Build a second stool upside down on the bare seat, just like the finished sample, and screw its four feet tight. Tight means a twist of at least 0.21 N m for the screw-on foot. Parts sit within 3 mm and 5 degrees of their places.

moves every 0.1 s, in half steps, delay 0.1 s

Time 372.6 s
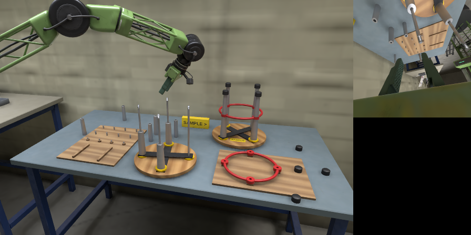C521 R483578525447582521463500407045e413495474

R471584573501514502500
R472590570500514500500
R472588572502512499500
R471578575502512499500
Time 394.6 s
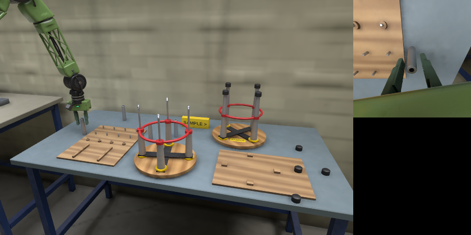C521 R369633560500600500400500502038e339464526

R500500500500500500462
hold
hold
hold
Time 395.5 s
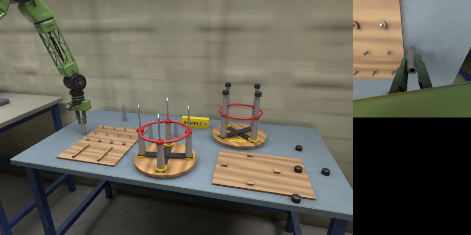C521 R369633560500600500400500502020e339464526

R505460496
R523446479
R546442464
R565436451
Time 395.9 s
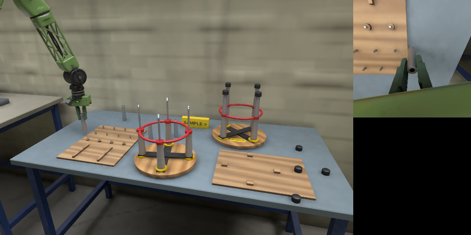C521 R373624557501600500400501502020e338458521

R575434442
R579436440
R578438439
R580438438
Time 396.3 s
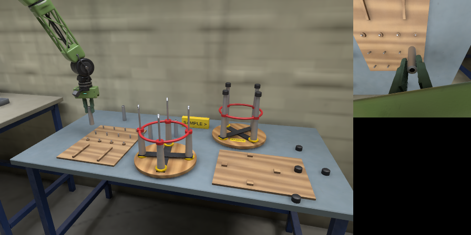C521 R390610545500600501400500502020e342450506

R580438438
R580438438
R580440438
R580442438
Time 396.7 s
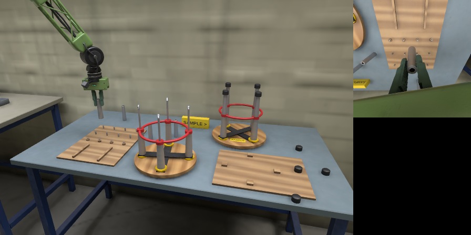C521 R410594529500600500400500502020e347443488

R580442438
R582440437
R582442437
R582446436
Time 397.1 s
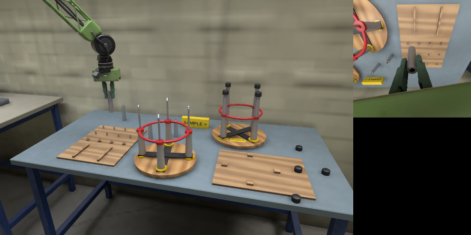C521 R426583517500600500400500502020e350442479

R584446435
R584446435
R582448437
R580452438
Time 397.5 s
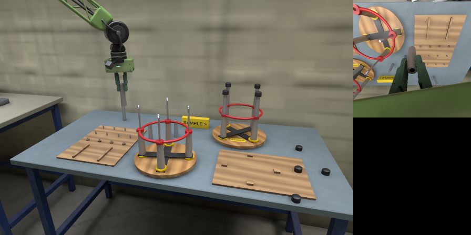C521 R445570503500600500400500502020e355442468

R574460444
R557476457
R538492473
R519500486
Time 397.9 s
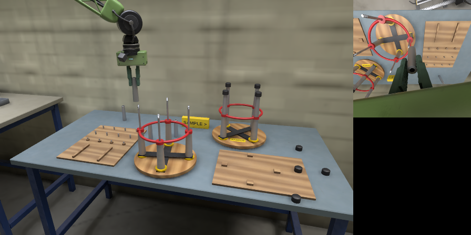C521 R459563492500600500400500502020e362445461

hold
hold
hold
R500508500499500502500
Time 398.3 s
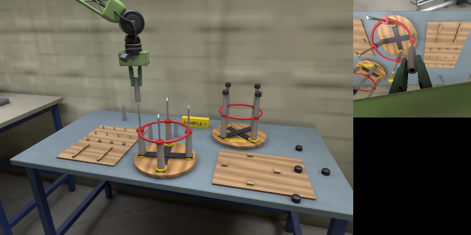C521 R461563491501600500400501502020e363446460

R500514500
R500518500
R498514501
R500516500
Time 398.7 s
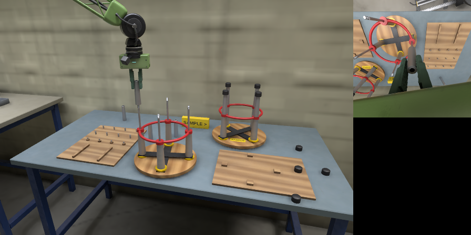C521 R461567491500600500400500502020e365447461

R500522500
R500534500
R500548500
R500570500
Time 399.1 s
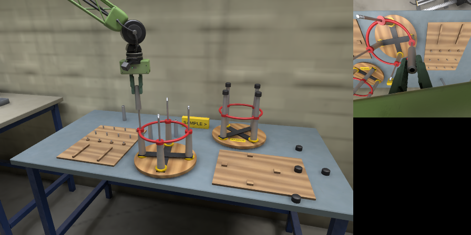C521 R461573491499600500400499502020e366449461

R500582500
R500576500
R500562500
R498540501
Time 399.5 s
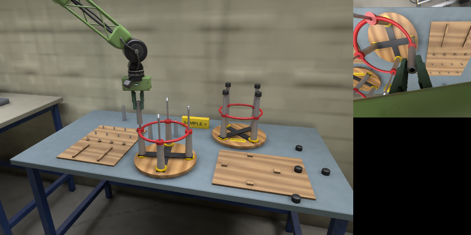C521 R461589491499600500400499502020e373456463

R500526500
R500510500
R500502500
hold
hold
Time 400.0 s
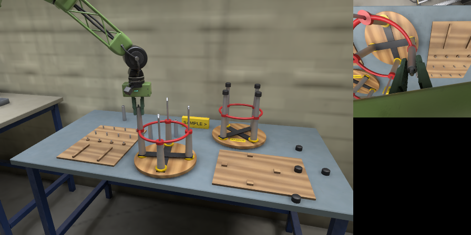C521 R461594491500600500400500502020e375459464

R500500500501500502514
R500500500501500502508
hold
R500500500
R500488500
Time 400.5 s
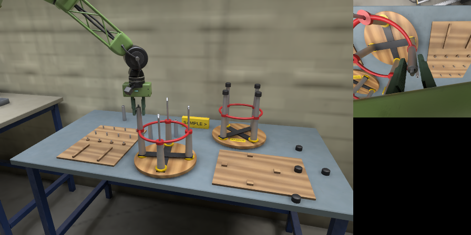C521 R461594491499600500400499502028e375459464

R500468500500502500500
R497442505
R496420514500504500500
R488424532500506500510
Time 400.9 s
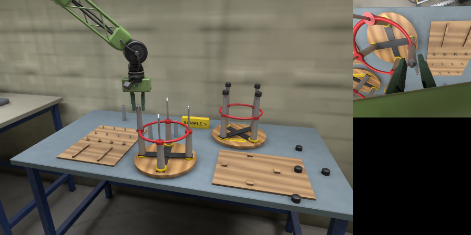C521 R461587491499600500400499503028e372456463

R480446555500508500500
R472482578500510500500
R465510597500512500500
R461528606500514500500
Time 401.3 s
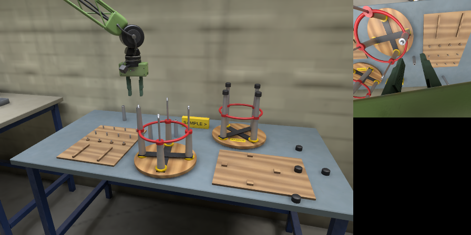C521 R455576506499600500401499511038e365451472

R461538606500514500500
R463544604500514500500
R463546604500514500500
R463548604502514499500
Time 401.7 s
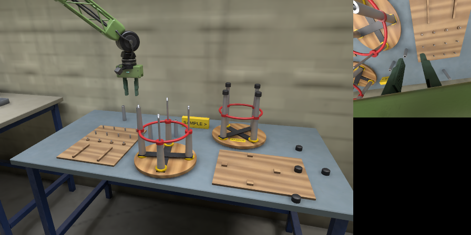C521 R447583527499600500402499520038e363455483

R462548602502514499500
R464550601500514500500
R464550601500514500500
R462548602502514499500
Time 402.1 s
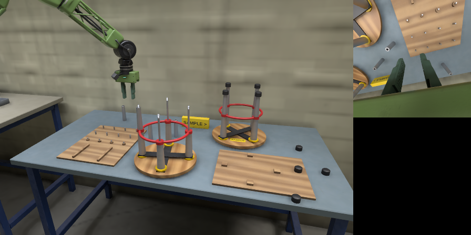C521 R439594550499600500405500531038e362462498

R462548602502514499500
R464548601500514500500
R465548603500514500500
R463544604502514499500
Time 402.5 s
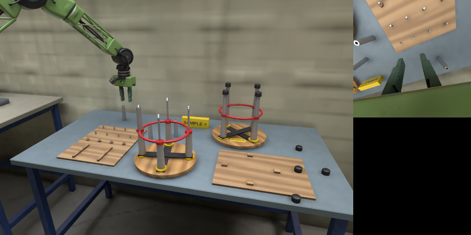C521 R429606575499600499409500543038e359475518

R461542604502512499500
R461534604502512499500
R463530604502510499500
R469522588
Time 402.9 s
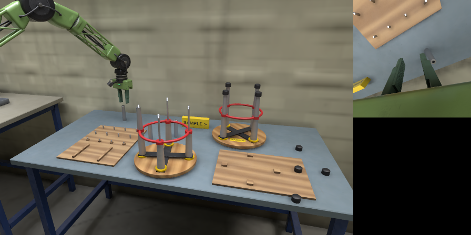C521 R420615599500600500414499551038e354486533

R477516565500502500500
R486508537
R494504516
hold
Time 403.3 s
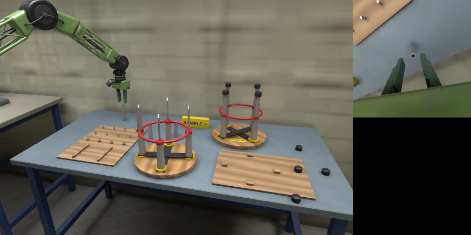C521 R416618610499600500415500553038e352491538

hold
hold
hold
R502498499
hold
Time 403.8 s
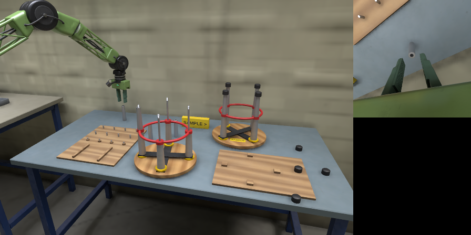C521 R416618611500600500415499553038e352491538

hold
hold
R500516500
R500534500
R500550500
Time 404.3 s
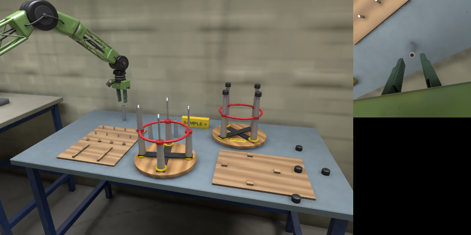C521 R416619611500600500415500553038e352492539

R500554500
R500546500499500498500
R500534500
R498522501
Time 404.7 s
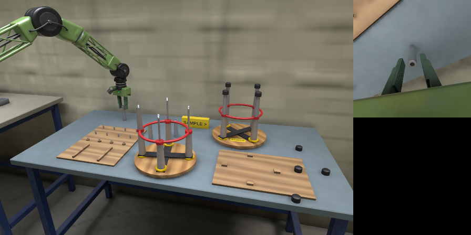C521 R416630611500600500415500552038e354498541

R500514500
R500506500
hold
R500500500500500500462
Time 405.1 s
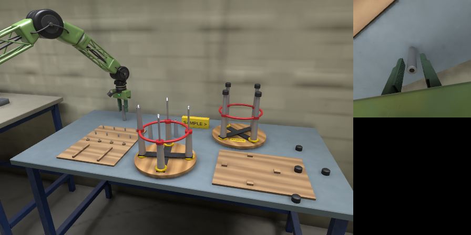C521 R416633611500600500415500553038e355500542

hold
hold
hold
hold
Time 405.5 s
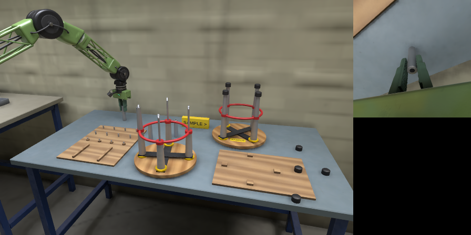C521 R416633611500600500415500552021e355500542

hold
hold
hold
R500482500
R503464495
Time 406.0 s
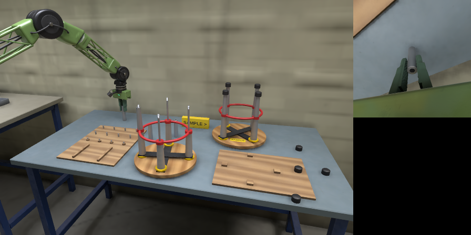C521 R416633611500600500415500552020e355499542

R516450477
R534446457500502500500
R547442439501506502500
R554438427500510500500
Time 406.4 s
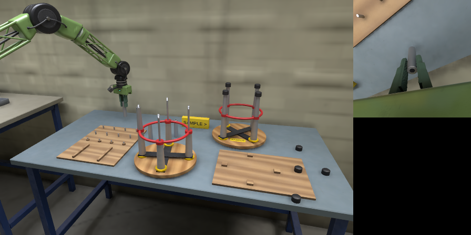C521 R420623606501600500415500553020e355493537

R557440422500512500500
R557440422500514500500
R559442421500514500500
R559442421498514501500
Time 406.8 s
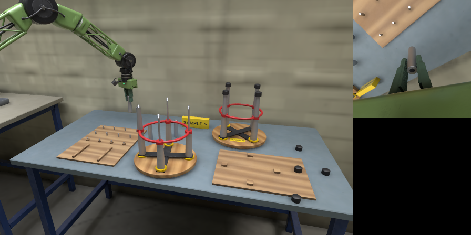C521 R433610589500600501420500561020e361483524

R559444421498514501500
R561444421500514500500
R561444421500516500500
R561446421500516500500
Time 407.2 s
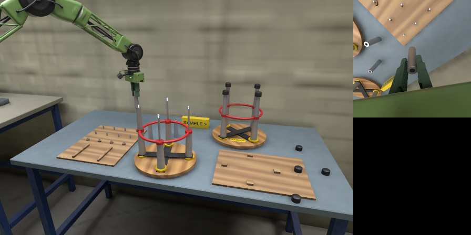C521 R446597572500600500427500569020e366477511

R559446421500514500500
R560446419500514500500
R560446419498514501500
R560448419498514501500
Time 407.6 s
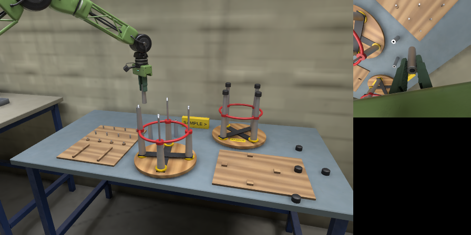C521 R461584551500600501437499578020e372472496

R561448421499514498500
R562450418499514498500
R560450419500514500500
R562452418500514500500
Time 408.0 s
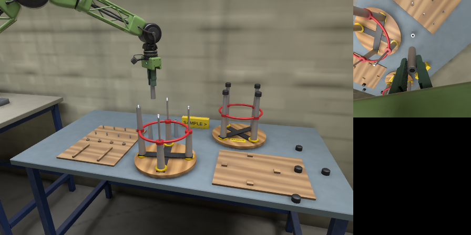C521 R473573536500600500445500583020e376471487

R559458421500510500500
R553466429500506500500
R541480447
R526494466499502498500
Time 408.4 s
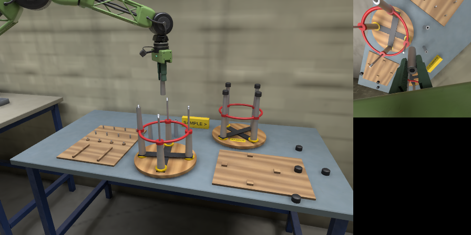C521 R486564519500600500452500587020e382473477

R512502484
hold
hold
hold
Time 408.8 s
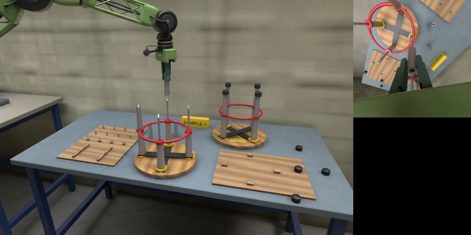C521 R490563514501600500452500588020e384474474

R500506500
R498514501499500502500
R498516501
R500516500
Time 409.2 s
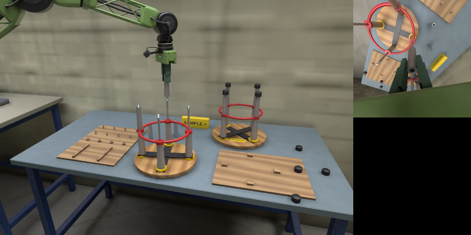C521 R490566514499600500452500588020e385476475

R500516500
R500522500
R500534500
R500548500
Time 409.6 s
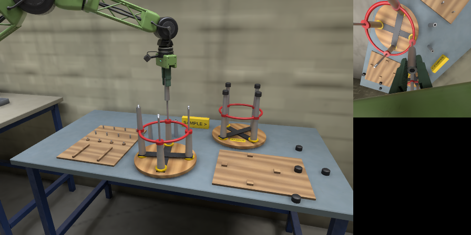C521 R490570514500600500452500588020e386476475

R500570500
R500584500
R500576500
R500558500
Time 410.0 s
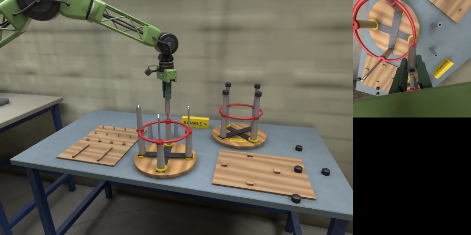C521 R490588514499600499452500588020e389483476

R500538500
R500526500
hold
R500502500
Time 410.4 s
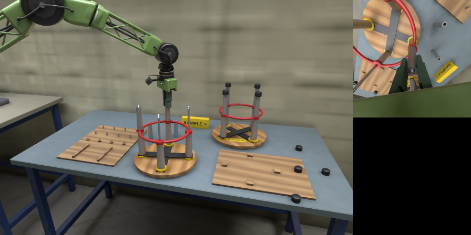C521 R490594514500600500452500588020e391485477

hold
hold
R500500500500500500514
R500500500500500500508
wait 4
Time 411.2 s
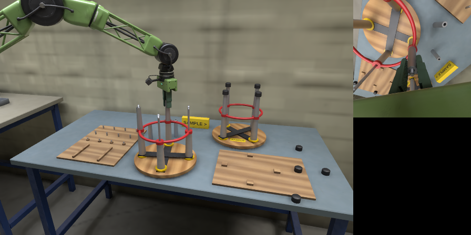C521 R490594514500600500452500588022e391485477

hold
hold
R500496500
R500478500
R501456502500498500500
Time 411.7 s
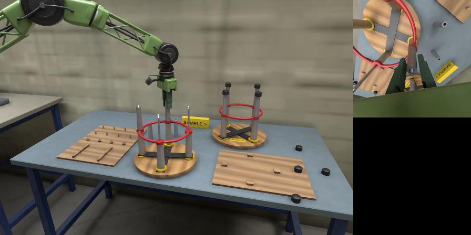C521 R490594514500600500452500588028e391485477

R503436510502494499500
R503434520500492500500
R508464537500490500500
R516506558500490500510
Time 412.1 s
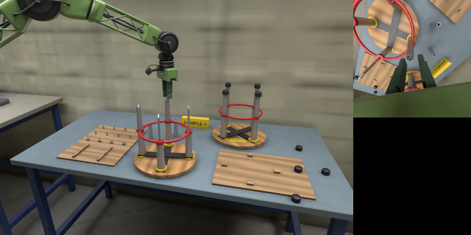C521 R491580517500600500448500586028e388483478

R519550569500488500500
R519578576500486500500
R519592574500484500500
R519598569500484500500
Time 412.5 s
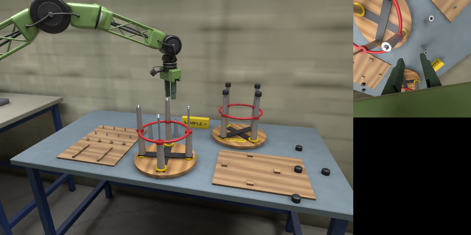C521 R494589530500600500441500581038e392495486

R517596562501486498500
R514594556501488498500
R509574541502492499500
R507552525
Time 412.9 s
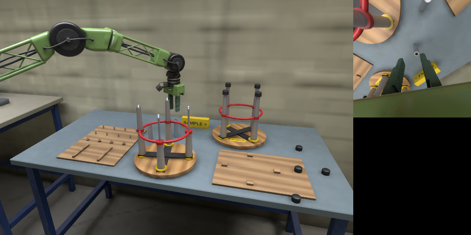C521 R498613546500600500432500573038e399519497

R503522512
hold
R500500500500498500500
R500500500
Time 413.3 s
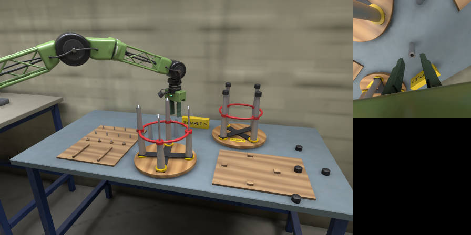C521 R498618548500600501432500573038e399523498

hold
R500502500
R500516500
R500532500
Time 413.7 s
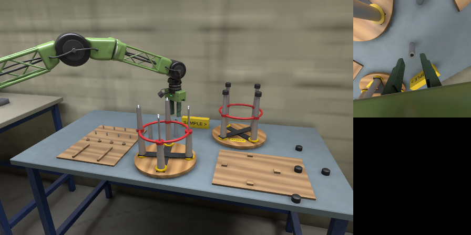C521 R498618548500600500431500572038e399523498

R500548500499502498500
R501552502
R501544502
R500534500
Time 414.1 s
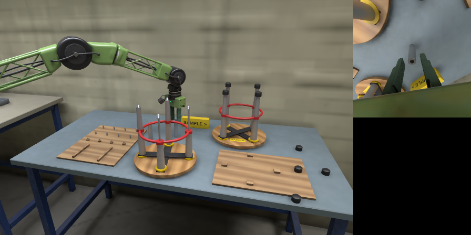C521 R498628548500600500432500573038e400529499

R499522498
R500516500
hold
hold
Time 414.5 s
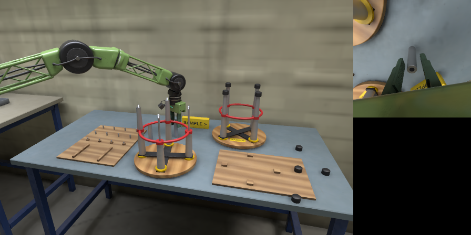C521 R499633548501600500432500573038e401531500

R500498500500500500462
hold
hold
hold
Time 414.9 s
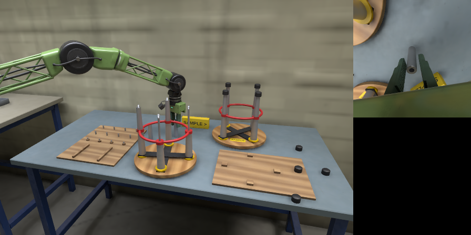C521 R499633548501600500432500573025e401531500

hold
hold
hold
hold
R500480500
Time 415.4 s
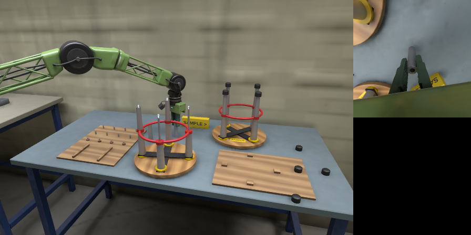C521 R499633548501600500432500573020e401531500

R501458496
R504432478500498500500
R509416458500496500500
R512404445500492500500
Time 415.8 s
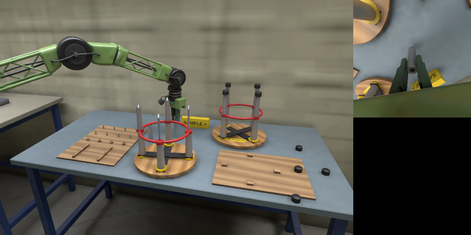C521 R499625546501600500431500572020e400525498

R513402436500490500500
R516406431498490501500
R515406427499490502500
R516408425501488502500
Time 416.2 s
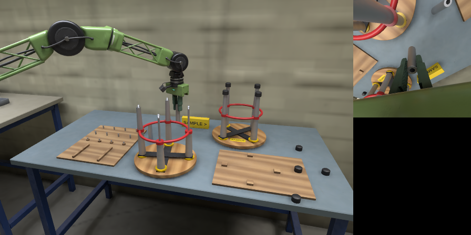C521 R502603533501600500426501568020e399510488

R516410423500488500500
R517414420500490500500
R517416420500490500500
R519422414500488500500
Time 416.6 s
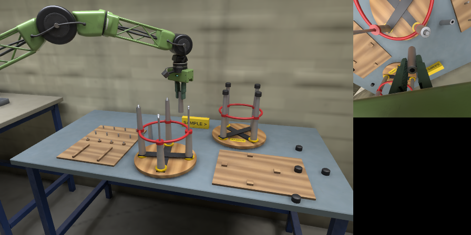C521 R506583516500600500421500561020e399499477

R519426412500488500500
R520440409498492501500
R519452414498494501500
R516470431500496500500
